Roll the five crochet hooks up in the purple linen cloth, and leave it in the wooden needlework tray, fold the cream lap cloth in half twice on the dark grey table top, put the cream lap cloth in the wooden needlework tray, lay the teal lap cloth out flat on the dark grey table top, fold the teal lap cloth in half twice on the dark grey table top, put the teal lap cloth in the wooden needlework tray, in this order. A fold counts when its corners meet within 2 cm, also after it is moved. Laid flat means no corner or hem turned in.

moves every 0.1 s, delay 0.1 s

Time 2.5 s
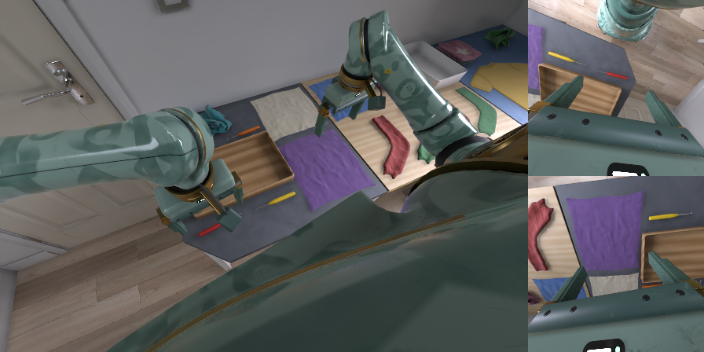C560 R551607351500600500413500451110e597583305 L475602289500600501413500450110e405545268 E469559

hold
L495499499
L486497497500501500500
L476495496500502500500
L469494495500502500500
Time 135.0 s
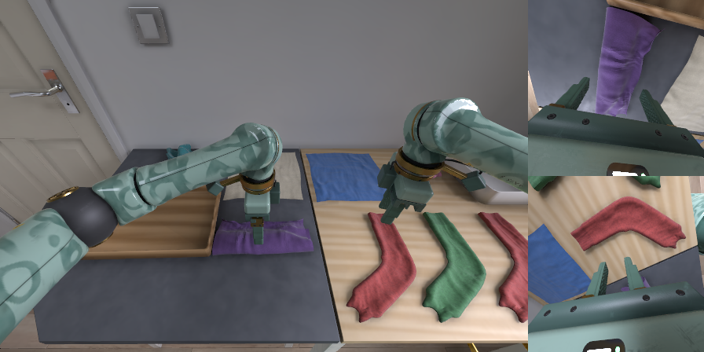C542 R570596318500600500466500406030e623553269 L500607325500600499502501600090e432566300 E500542

R504498497500501500500
hold
hold
R500500499 L500504499
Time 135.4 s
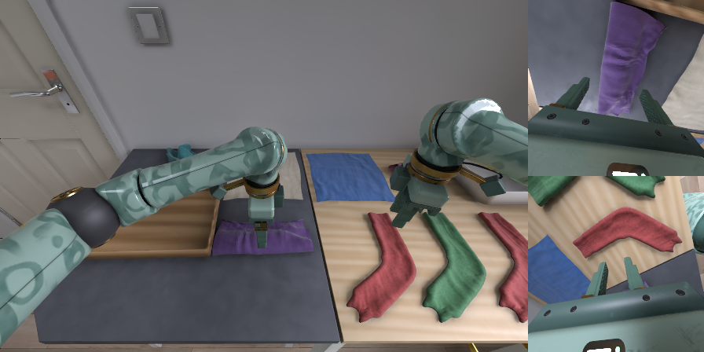C542 R572595317500600500464500407030e624552268 L501608324500600500502500600090e433566300 E500542

L500509499500500500495
L500513498
L500515498501500500496
L500517498
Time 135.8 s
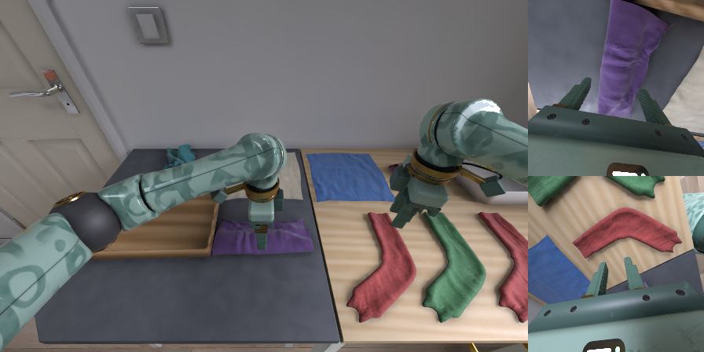C542 R572595317500600500464500407030e624552268 L501611324500600499502501600085e433568299 E500542

L500516498
L500515498e502514494
L500513499
L500511499
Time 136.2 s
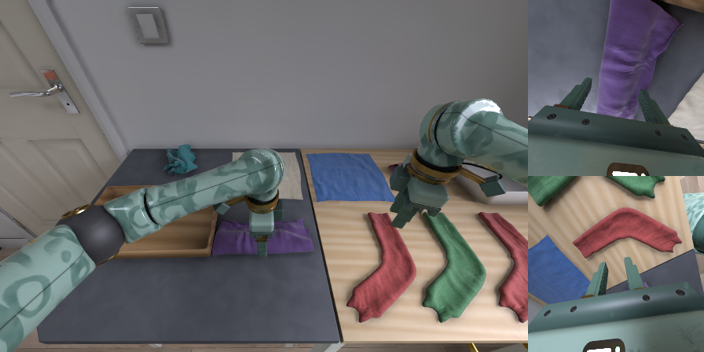C542 R572595317500600500464500407030e624552268 L501618323500600500502500600082e433574297 E500542

L500510500
L499509500
L500506500
L500503499
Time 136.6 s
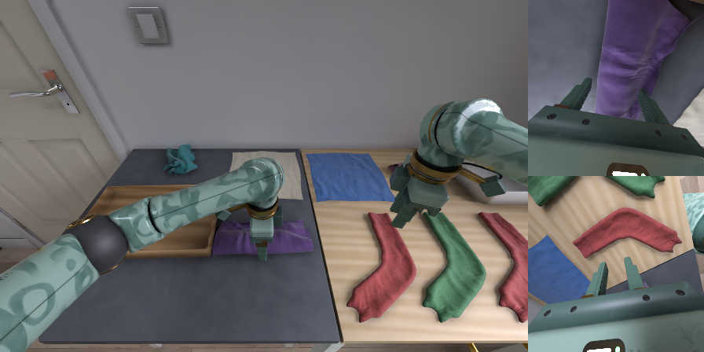C542 R572595317500600500464500407030e624552268 L501623323500600500502500600082e434578295 E500542

hold
hold
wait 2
L500500500
hold
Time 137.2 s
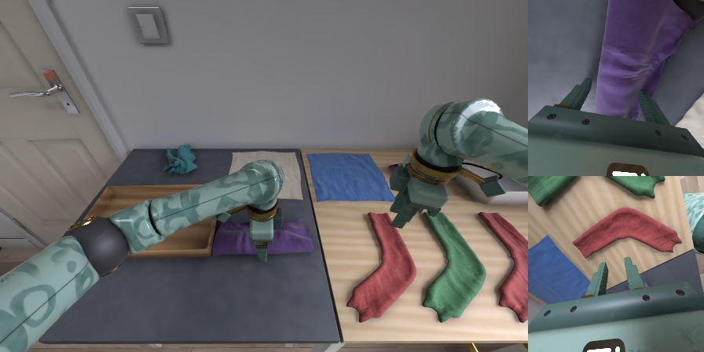C542 R572595317500600500464500407030e624552268 L501624323500600500502500600082e434578295 E500542

L500501500
hold
L500500499
L500500500500500500496
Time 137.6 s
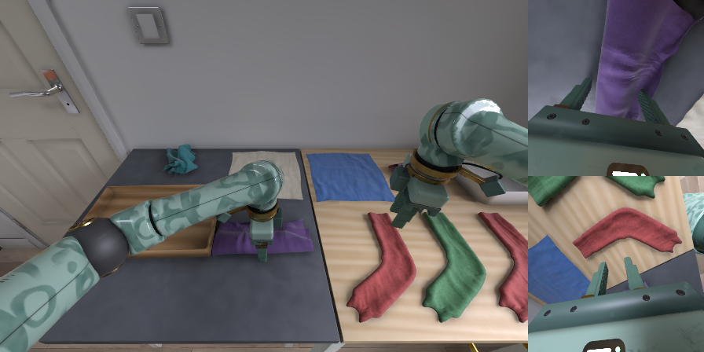C542 R572595317500600500464500407030e624552268 L501624323500600500502500600082e434578295 E500542

hold
L500500501500500500496
L500501502
L500501502500500500496
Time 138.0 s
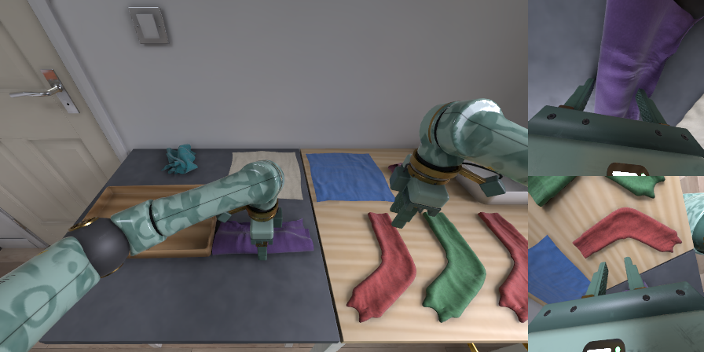C542 R572595317500600500464500407030e624552268 L501625324500600500502500600074e434578295 E500542

L499500502
L499500502500500500496
L500501503
L500500502500500500496
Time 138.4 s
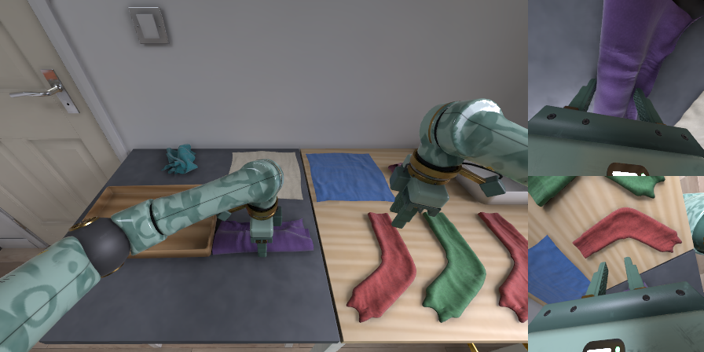C542 R572595317500600500464500407030e624552268 L501625325500600500502500600066e434578295 E500542

L500500502
L500500502500500500496
L500500502
L500500502500500500496
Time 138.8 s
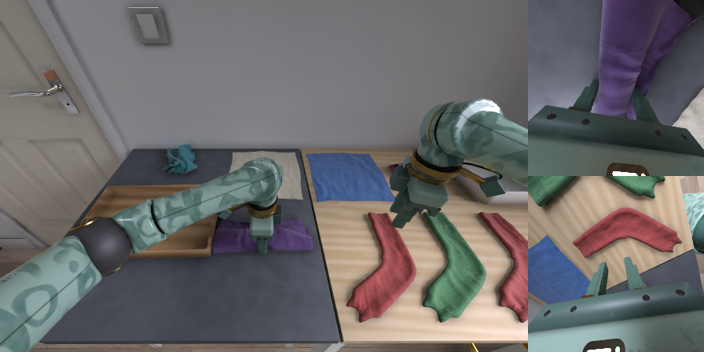C542 R572595317500600500464500407030e624552268 L501625326500600500502500600058e435578295 E500542

L500500502
L500500502500500500496
L500500502
L500500502500500500496
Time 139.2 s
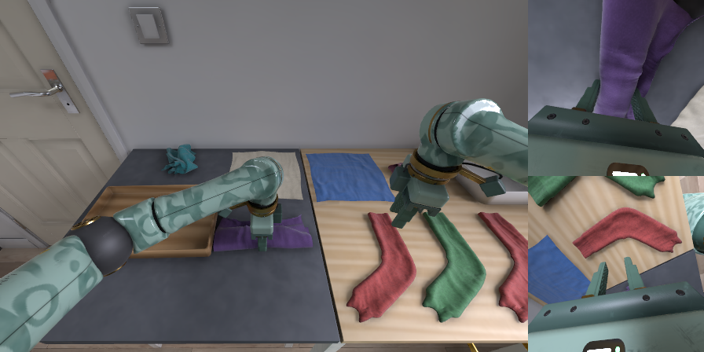C542 R572595317500600500464500407030e624552268 L501625327500600500502500600053e435578295 E500542

L500500502
L500500502500500500496
L500501502
L500500502
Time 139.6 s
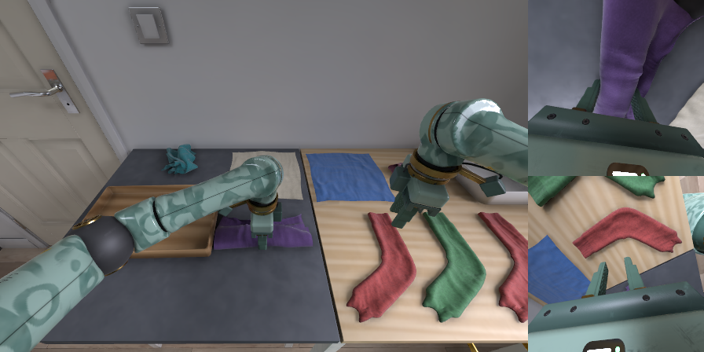C542 R572595317500600500464500407030e624552268 L501625328500600500502500600052e436577295 E500542

L499500502
hold
L500501501
L500501500
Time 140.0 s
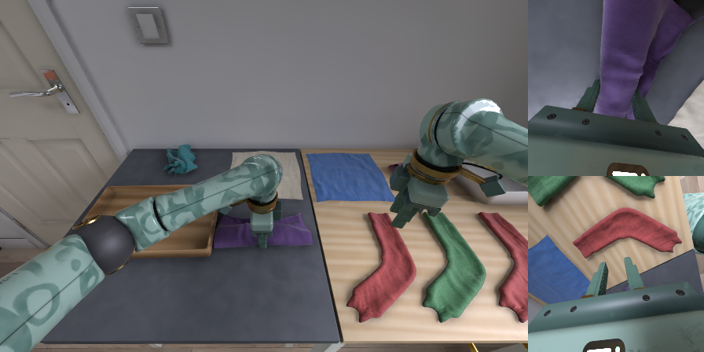C542 R572595317500600500464500407030e624552268 L501625329500600500502500600052e436577296 E500542

L500500500
hold
hold
hold
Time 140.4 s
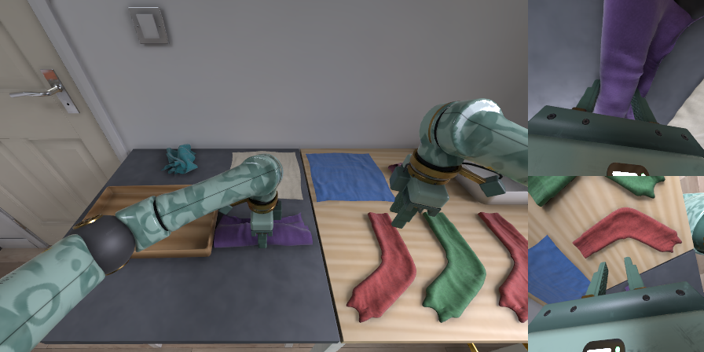C542 R572595317500600500464500407030e624552268 L501624329500600500502500600052e436577296 E500542

hold
hold
L500500499500500500505
hold
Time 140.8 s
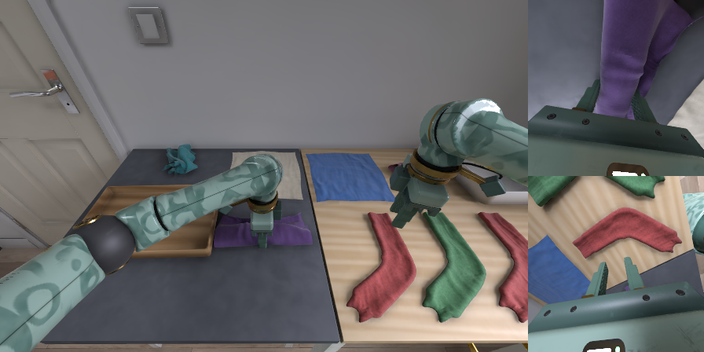C542 R572595317500600500464500407030e624552268 L501625329500600500502500600052e436577296 E500542

hold
hold
hold
hold
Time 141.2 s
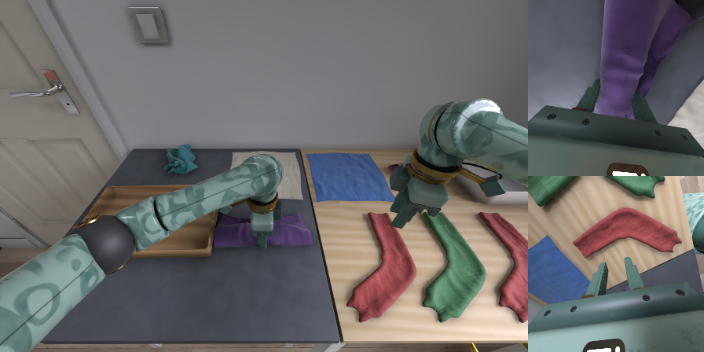C542 R572595317500600500464500407030e624552268 L501625328500600500502500600052e436577296 E500542

hold
hold
hold
hold
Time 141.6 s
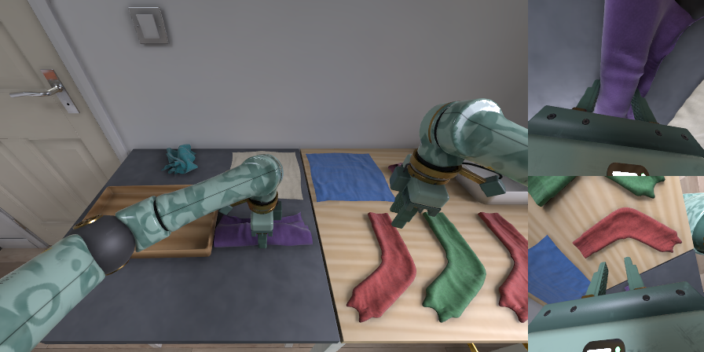C542 R572595317500600500464500407030e624552268 L501625328500600500502500600052e436577296 E500542

hold
hold
hold
hold
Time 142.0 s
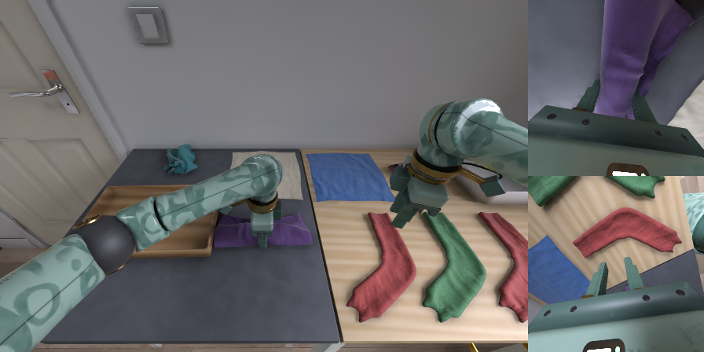C542 R572595317500600500464500407030e624552268 L501625328500600500502500600052e436577296 E500542

hold
hold
hold
hold
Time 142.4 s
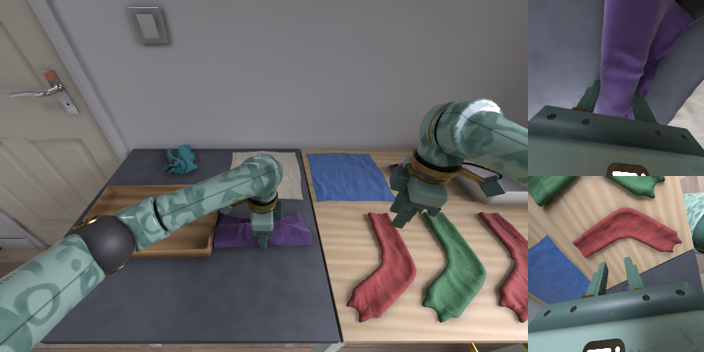C542 R572595317500600500464500407030e624552268 L501625328500600500502500600052e436577296 E500542

hold
hold
hold
hold
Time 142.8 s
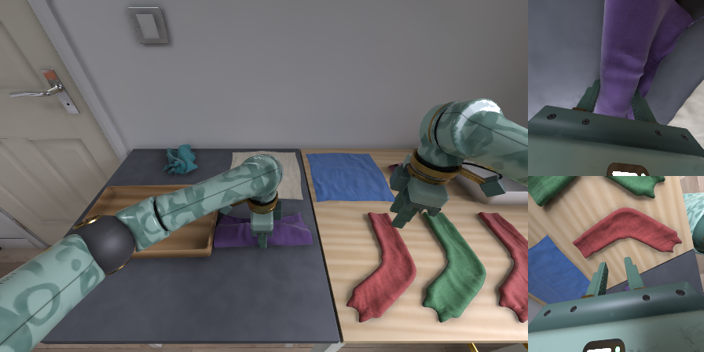C542 R572595317500600500464500407030e624552268 L501625328500600500502500600052e436577296 E500542

hold
hold
hold
hold
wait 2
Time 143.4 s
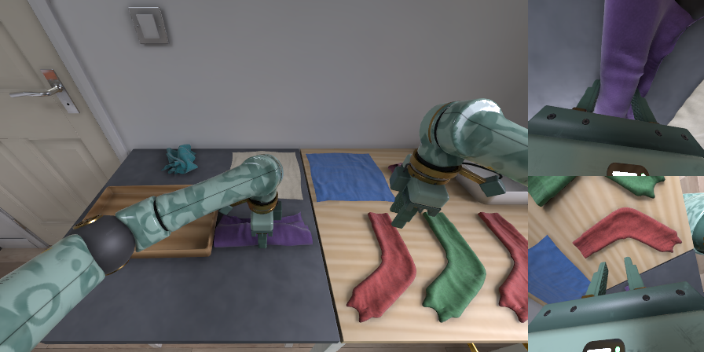C542 R572595317500600500464500407030e624552268 L501625328500600500502500600052e436577296 E500542

hold
hold
hold
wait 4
L500497500
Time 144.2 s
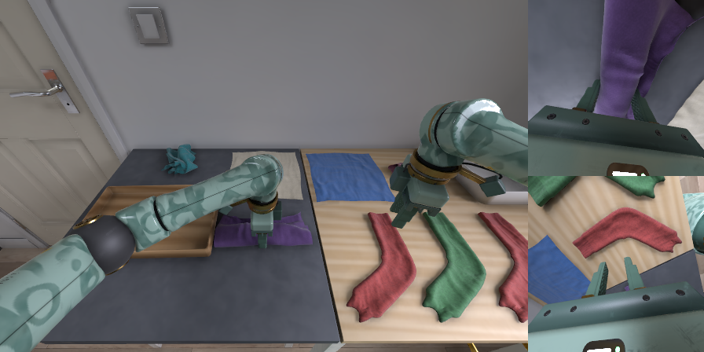C542 R572595317500600500464500407030e624552268 L501625328500600500502500600052e436577296 E500542

L500495500
L499491500
L499488500
L499485500
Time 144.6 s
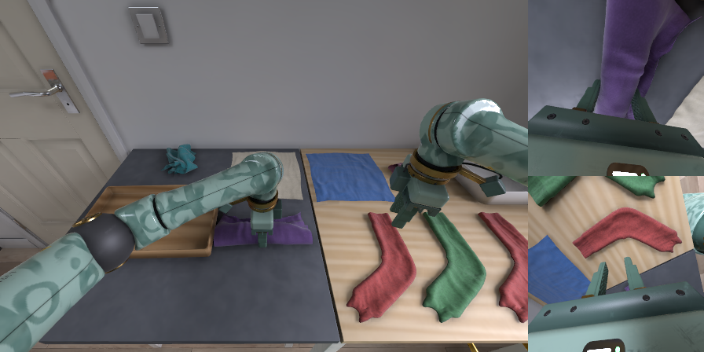C542 R572595317500600500464500407030e623552268 L501623329500600500502500600052e436576296 E500542

L499482500
L498480501
L497479501
L497478501
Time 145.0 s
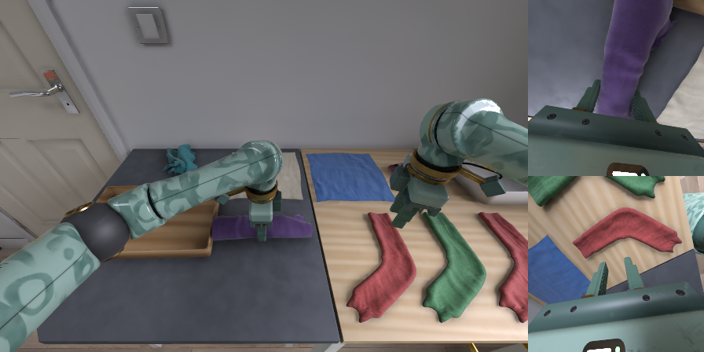C542 R572595317500600500464500407030e624552268 L500616329500600500502500600052e435571298 E500542

L497479501
L497482501
L498486500
L499492500
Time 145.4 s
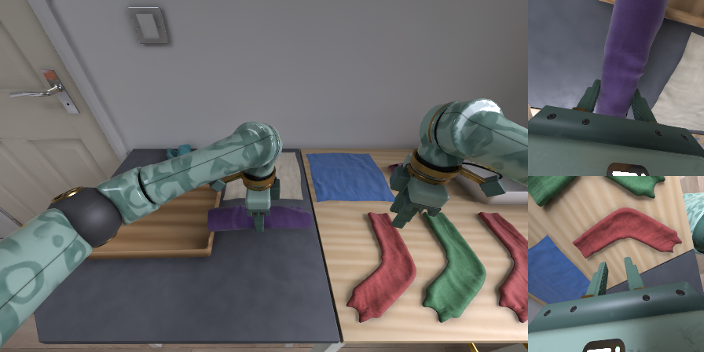C542 R572595317500600500464500407030e624552268 L499607330500600500502500600052e433565300 E500542

hold
hold
hold
hold
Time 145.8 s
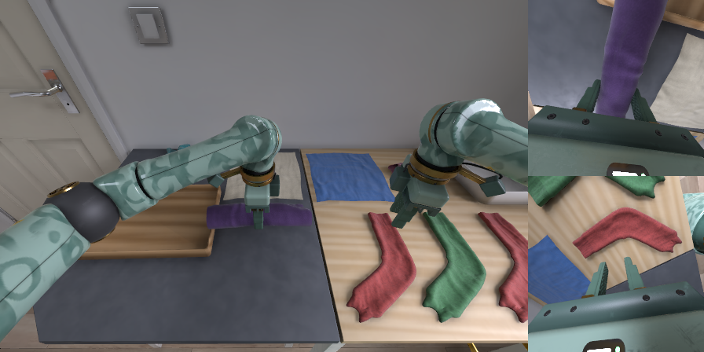C542 R572595317500600500464500407030e624552268 L499605330500600500502500600052e433564301 E500542

hold
hold
hold
hold
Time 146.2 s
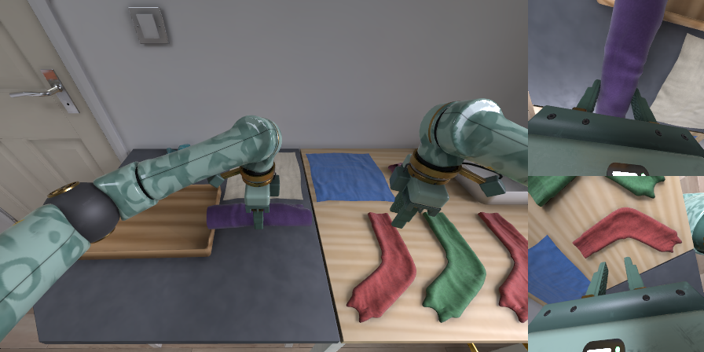C542 R572595317500600500464500407030e624552268 L499605330500600500502500600052e433564301 E500542

L500499499
hold
hold
hold
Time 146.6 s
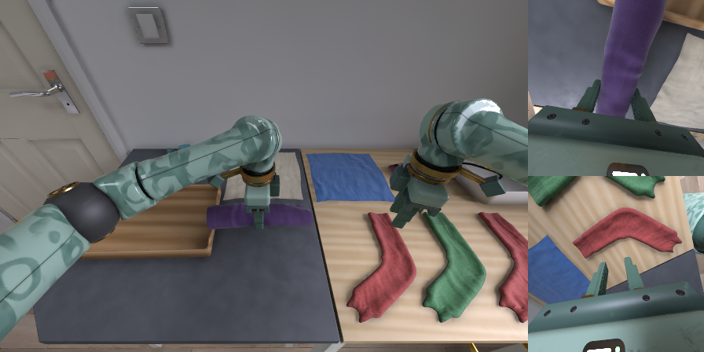C542 R572595317500600500464500407030e624552268 L499605330500600500502500600052e433564301 E500542

hold
hold
hold
hold
